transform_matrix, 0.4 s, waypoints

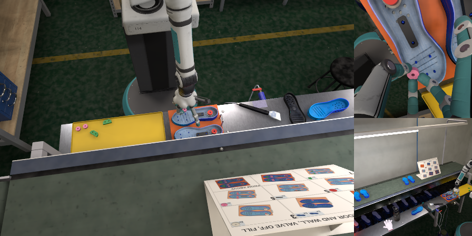R 453 112 60, 0 0 -100, 17 -99 0, 18, tips 0 -17 146, 98 -31 141, 10 14 146, -10 14 147, -97 -32 141. Base. Camera 962 6 1035, -43 6 -90, 14 99 0
matrix: 0.985 0.171 0.004 0.453 0.171 -0.985 -0.001 0.112 0.004 0.001 -1.000 0.060; gripper: 0.018; thumb: 0.000 -0.017 0.146; index: 0.098 -0.031 0.141; middle: 0.010 0.014 0.146; ring: -0.010 0.014 0.147; little: -0.097 -0.032 0.141
base: 0.000 0.000 0.000

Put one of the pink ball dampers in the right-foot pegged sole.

matrix: 0.985 0.171 0.004 0.453 0.171 -0.985 0.000 0.111 0.004 0.001 -1.000 0.060; gripper: 0.003; thumb: 0.000 -0.013 0.145; index: 0.098 -0.031 0.140; middle: 0.010 0.012 0.145; ring: -0.007 0.009 0.144
